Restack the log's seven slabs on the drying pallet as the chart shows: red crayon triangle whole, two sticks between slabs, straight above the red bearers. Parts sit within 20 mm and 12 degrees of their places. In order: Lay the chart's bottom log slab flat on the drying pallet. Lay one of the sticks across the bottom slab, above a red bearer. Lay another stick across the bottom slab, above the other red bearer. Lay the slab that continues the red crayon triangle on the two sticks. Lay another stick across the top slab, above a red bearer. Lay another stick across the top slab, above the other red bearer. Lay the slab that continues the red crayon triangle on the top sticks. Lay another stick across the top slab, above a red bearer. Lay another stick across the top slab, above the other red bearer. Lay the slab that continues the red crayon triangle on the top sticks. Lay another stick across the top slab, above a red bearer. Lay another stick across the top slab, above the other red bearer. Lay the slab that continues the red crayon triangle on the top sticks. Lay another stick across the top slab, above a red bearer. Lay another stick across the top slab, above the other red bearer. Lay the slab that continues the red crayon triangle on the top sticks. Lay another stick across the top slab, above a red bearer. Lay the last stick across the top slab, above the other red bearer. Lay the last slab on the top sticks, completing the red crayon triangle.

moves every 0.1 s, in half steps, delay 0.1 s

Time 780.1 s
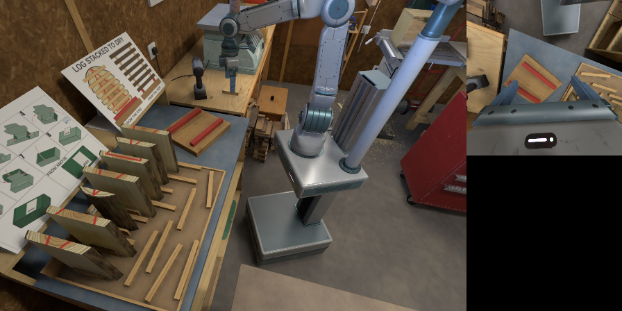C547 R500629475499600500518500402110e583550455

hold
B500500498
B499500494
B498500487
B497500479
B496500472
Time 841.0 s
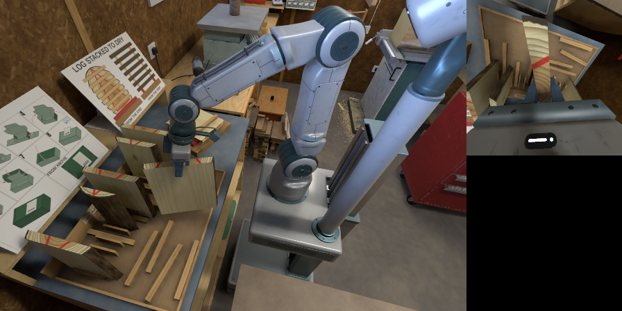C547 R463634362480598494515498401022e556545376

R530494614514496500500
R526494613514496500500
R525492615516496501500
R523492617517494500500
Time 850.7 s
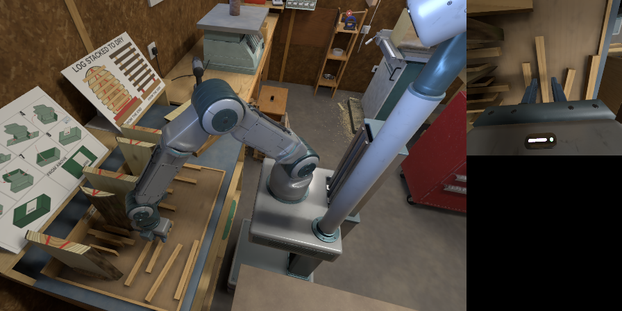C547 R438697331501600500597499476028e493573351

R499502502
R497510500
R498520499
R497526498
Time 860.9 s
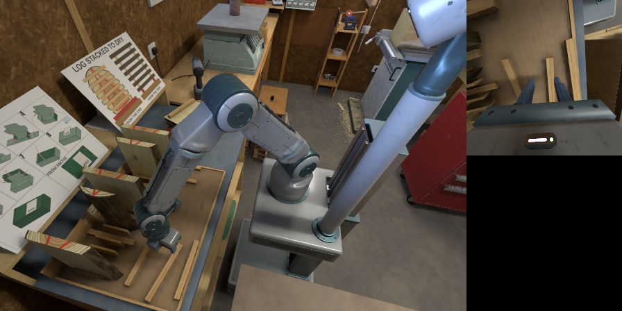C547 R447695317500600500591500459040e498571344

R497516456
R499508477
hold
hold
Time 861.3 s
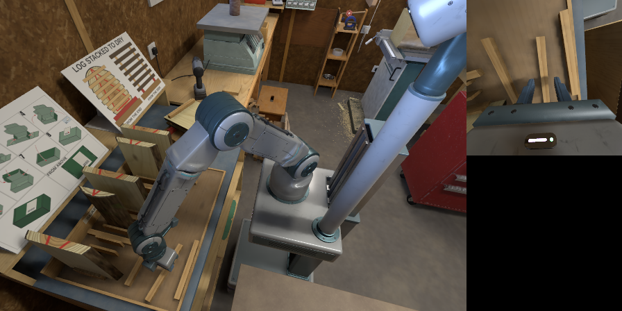C547 R447698309500600500591500459040e497574341

hold
hold
R499518502
R497536500
R498538499
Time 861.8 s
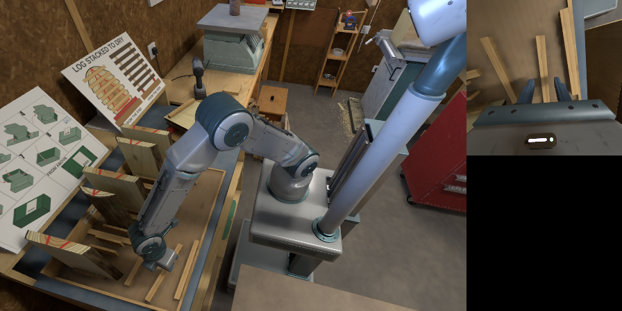C547 R447701310500600500591500459040e495576340

R500528500
R502520501500498500500
R500518500
R498512499
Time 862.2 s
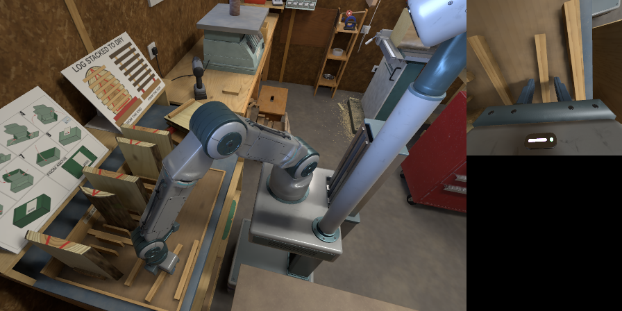C547 R446706309500600500591500460040e493579339

R500506500
R502504501
hold
hold
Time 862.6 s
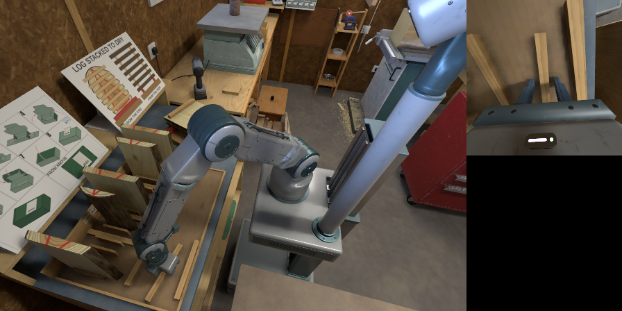C547 R446708309500600500591500460040e492580338

R500498500500500500460
R500500500
hold
hold
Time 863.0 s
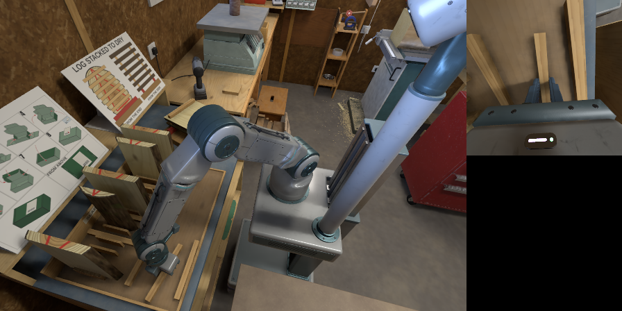C547 R446708309500600500591500460017e492580338

hold
hold
R500474503e514486500
R502448511
R506434536498502499500
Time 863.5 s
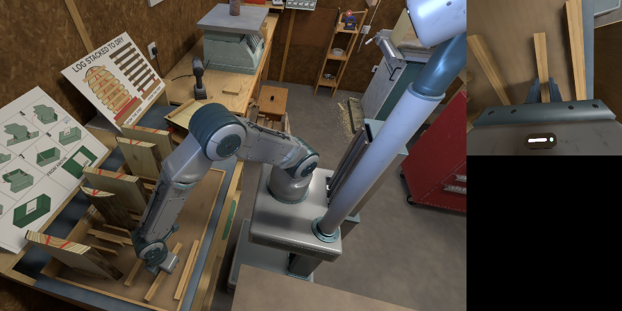C547 R446703310500600500591500460017e495577339

R511438568497502498500
R513450590495502497500
R516460599496502495500
R515468604498502496500
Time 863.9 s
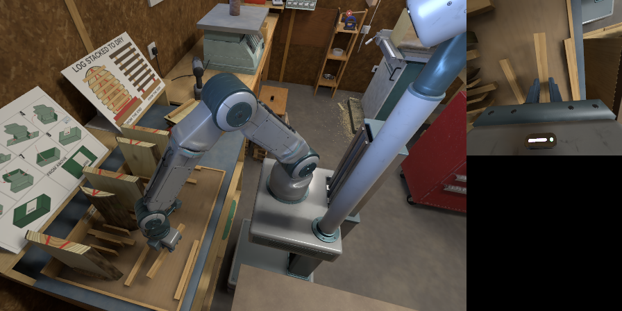C547 R449692327502600497591497458017e500566353

R517474605500504497500
R519478606
R519478606500502497500
R519480606500504497500
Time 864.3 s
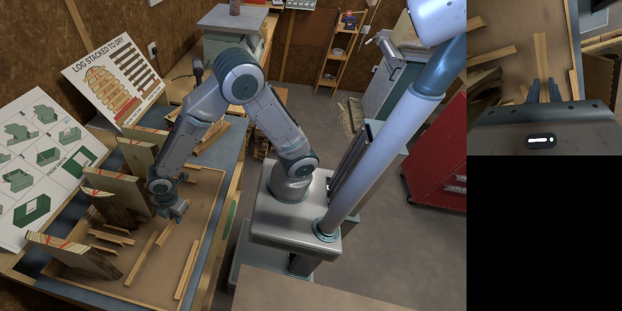C547 R453687350503600496590496456017e505560366

R519482606501504498500
R520482607
R520482607503504500500
R520482607
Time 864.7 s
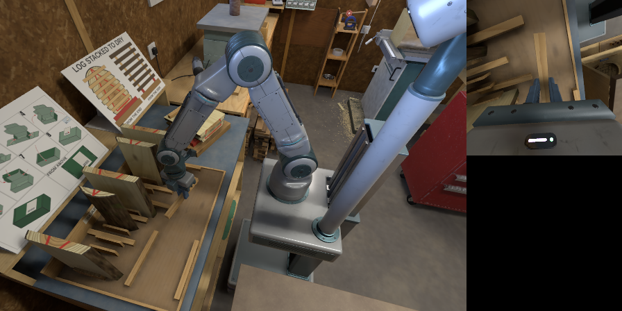C547 R457683373504600497589495454017e511556377

R520482604501504498500
R521484605501504498500e521490529
R520484607502504501500
R519484606502504501500
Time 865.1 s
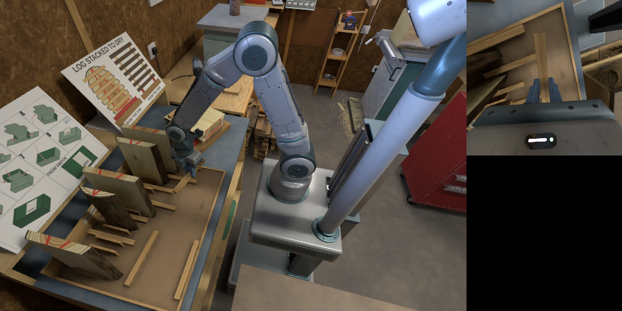C547 R462679396504600497587495451017e516554384

R517484607503504500500
R515484608504504501500
R513484607
R512484608502504501500
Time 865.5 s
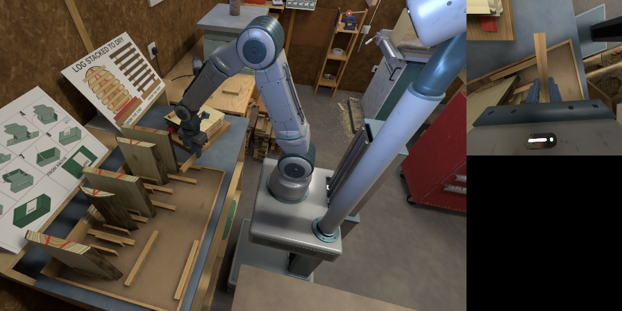C547 R466676419503600499586497449017e518554391

R509486609502506501500
R506488609
R505488608503504502500
R505488608
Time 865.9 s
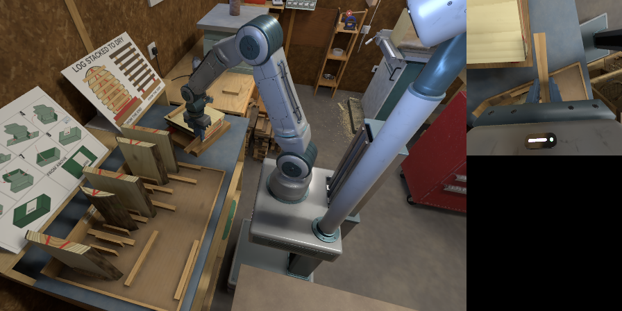C547 R467673442502600500584498446017e518556400

R505490608502504501500
R504494610502504501500
R502498609500504503500
R503506600
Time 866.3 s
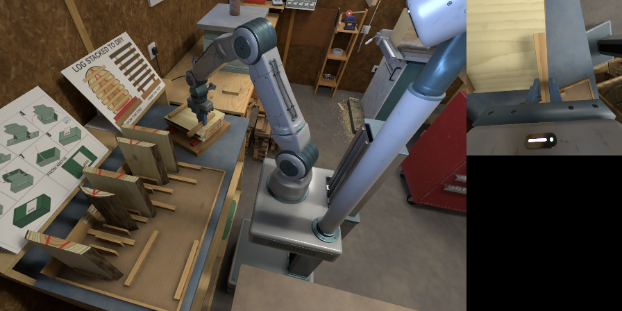C547 R468671465501600501583499444017e515561412

R502516587500502503500
R501522562500502503500e484530537
R500522539
R500512517
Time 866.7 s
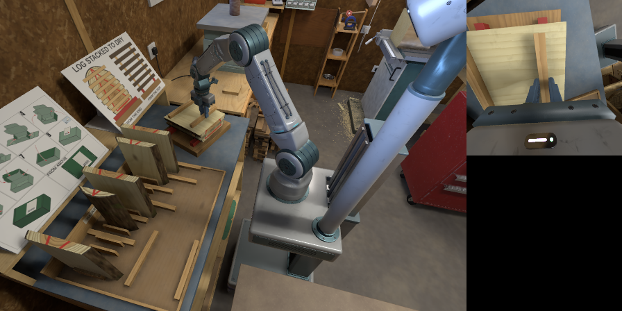C547 R469675480500600500582500443017e512568420

R501504506
hold
hold
R501510498500502500500
R503520500
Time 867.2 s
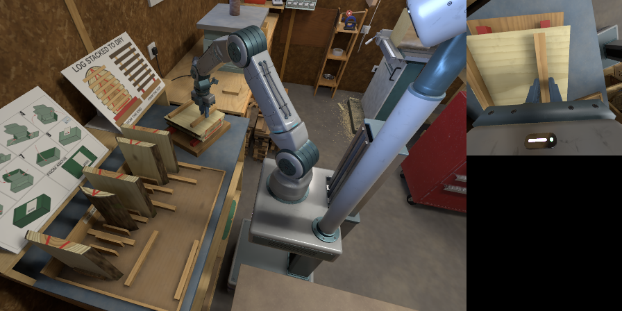C547 R469676480500600501582500443017e512568421

R503520500
R502514501500500500517
R501506498
hold
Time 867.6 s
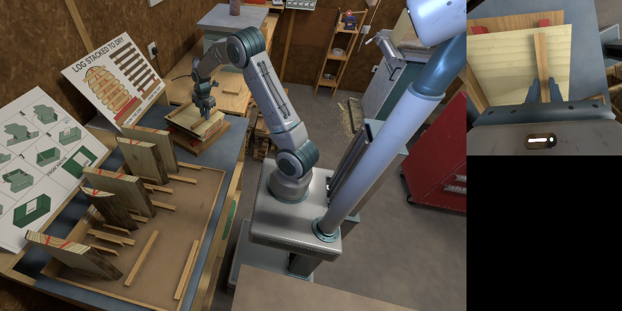C547 R469680480500600501582500442034e511570422

hold
R500496500
R500472500
R497446498500504500516
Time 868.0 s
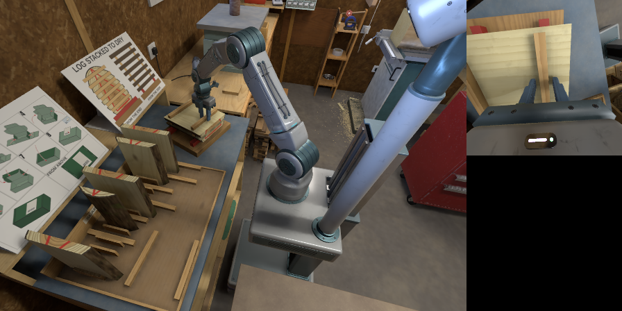C547 R469679480500600500582500442034e512569421

R481434479499516502500
R460436460497530500500
R443442445497536500500
R438450439498540499500
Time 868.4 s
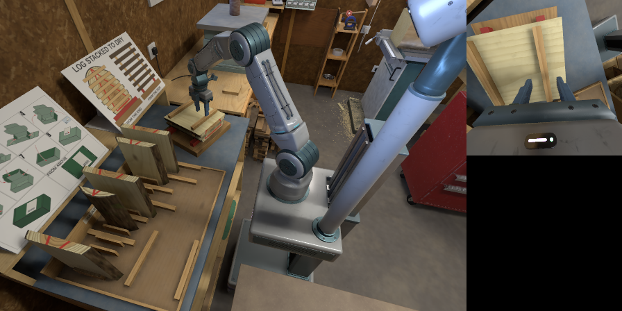C547 R464665475499600499572500431050e512564414

R435452435498540499500
R435456432498540499500
R433458431500540500500
R433458431500538500500
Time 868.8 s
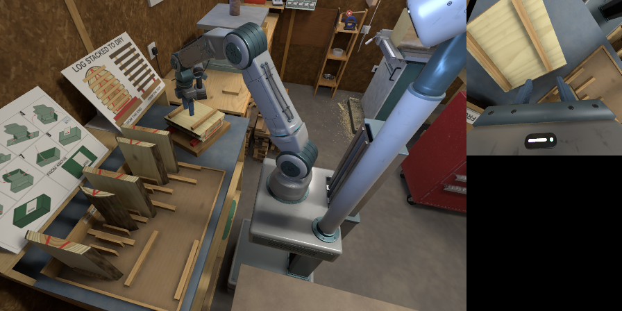C547 R450656461499600499549499413050e509562404

R434460430500538500500
R436462431500540500500
R436464431501540498500
R436468431501540498500
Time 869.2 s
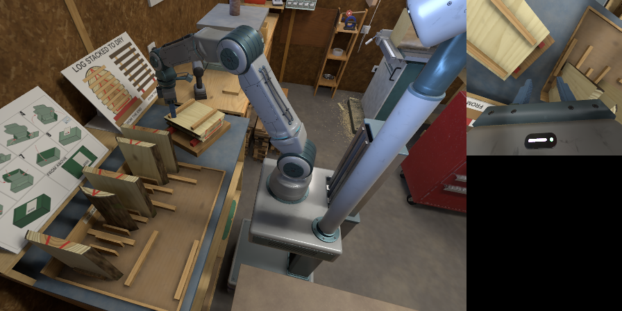C547 R436647446499600500521500402050e504563396

R436472431500540500500
R438478432500538500500
R443490435498536499500e462522466
R447500443498534499500
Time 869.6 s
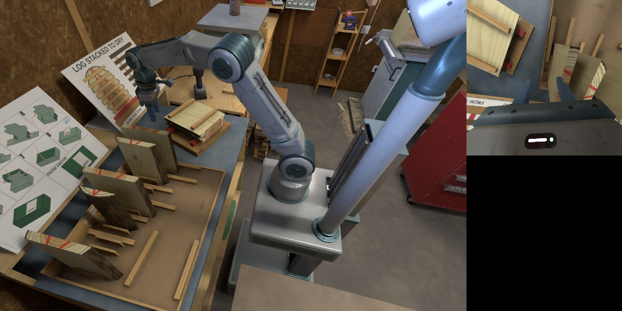C547 R422641431499600500493500400050e498566389

R458508456500526500500
R473508472501516498500
R488506486500508500500
hold
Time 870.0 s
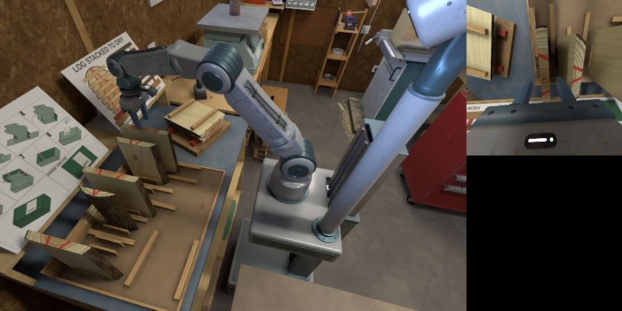C547 R414643423500600500476500403050e493569386

hold
hold
hold
R502512504
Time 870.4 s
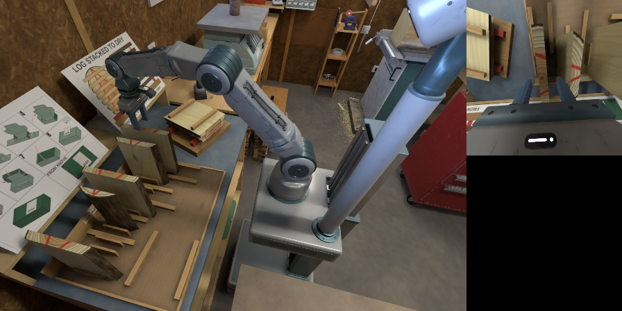C547 R414643422500600500476500403050e493569386

R505524506
R505530506
R503526502
R500524500
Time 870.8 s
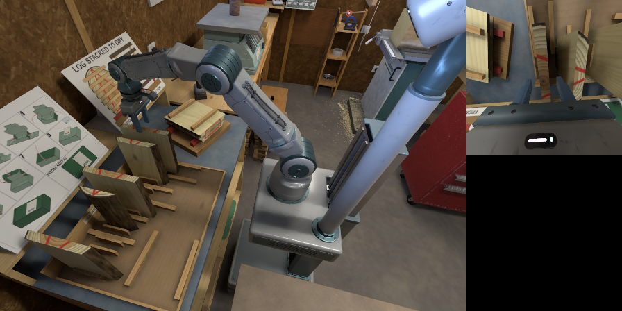C547 R415648424500600500476500403050e492570387

R500524500
R500524500
R500524500
R500524500
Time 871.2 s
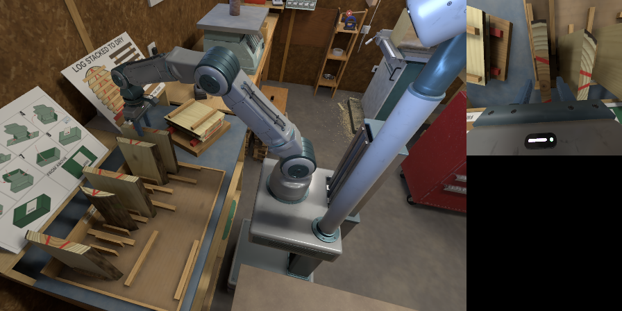C547 R415653423500600500476500403050e491571387

R500524500
R501524498
R500522500
R500514500
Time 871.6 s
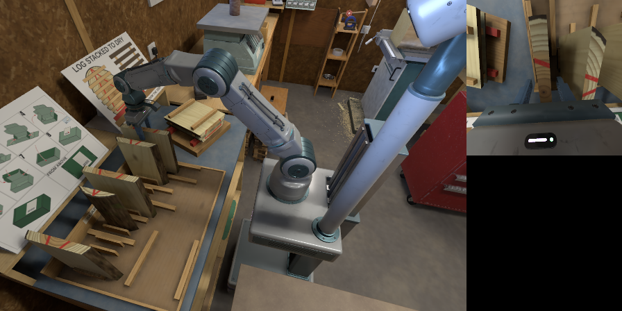C547 R415658423500600500476500403050e490572387

hold
hold
R500500500500500500460
R500500500500500500460
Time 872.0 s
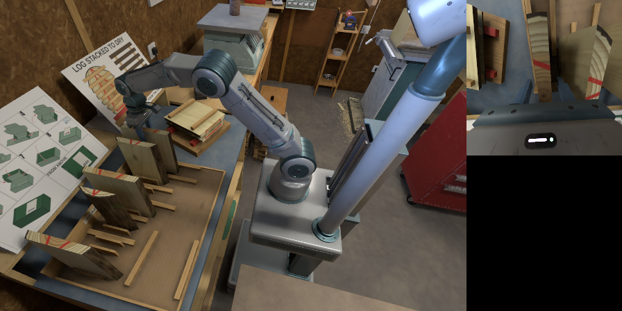C547 R415659423500600500476500403050e490572387

R500502500500500500460
R502502501500500500478
hold
hold
R500476500
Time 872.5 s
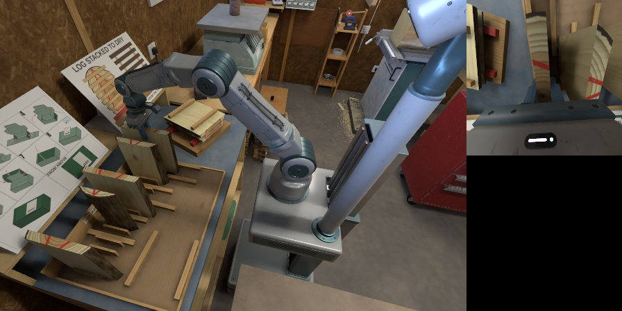C547 R415659424500600500476500403022e490572387

R500452500
R503434502499502502500
R509432504495504504500
R521446515485512507500
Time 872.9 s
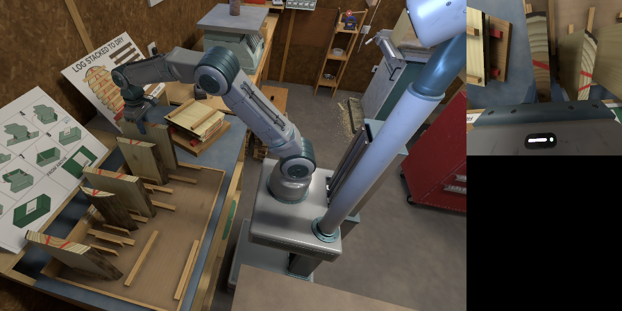C547 R416649424500600498474498403022e493570387

R532462525476518510500
R544478538472522512500
R548486543472524512500
R549492544474526513500
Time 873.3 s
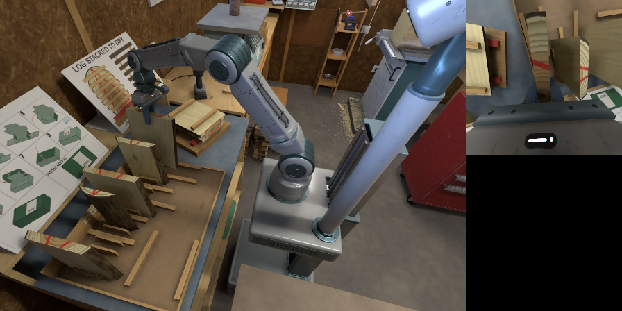C547 R424644431489597479461477411022e501565395

R549498544474526513500
R548506546475526514500
R547512548475526514500
R547516545477526516500
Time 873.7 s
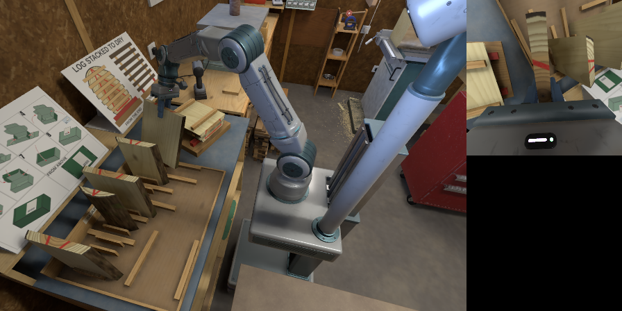C547 R434646441473590465449456426022e509562403

R545518541479526517500
R541520536479526517500
R537518531479526519500
R534518529481526521500
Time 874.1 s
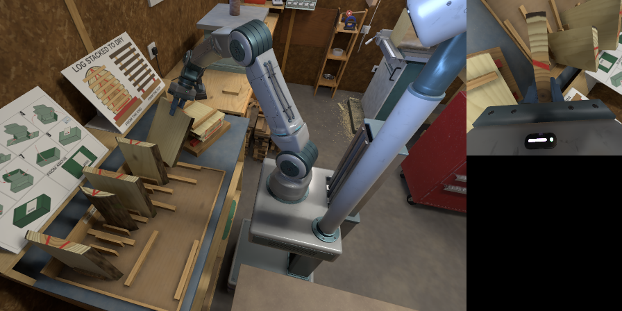C547 R442651449454579460443439445022e515561410

R531516522480526522500
R527516517480526522500
R526514516481526523500
R524512514483526525500
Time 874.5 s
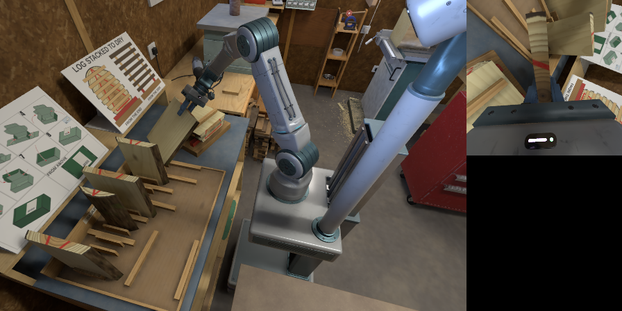C547 R448656453434565462445424465022e520561416

R522508510484526526500
R521506508487526525500e512504518
R521504508489526526500
R520502509488526528500
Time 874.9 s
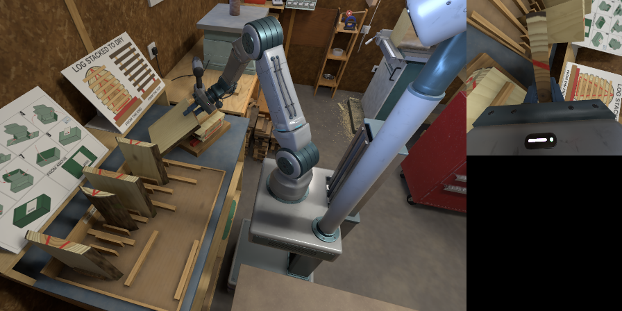C547 R452658455417549472455413482022e523562420

R519500511489526529500
R520498514492528529500
R521496515493528527500
R523496516496528527500
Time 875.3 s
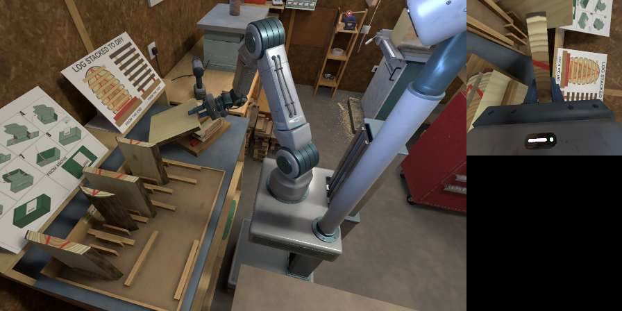C547 R456659458405530489470405495022e525563424

R525498520497530525500
R527504524498530523500
R527508528500532524500
R529512532501532523500
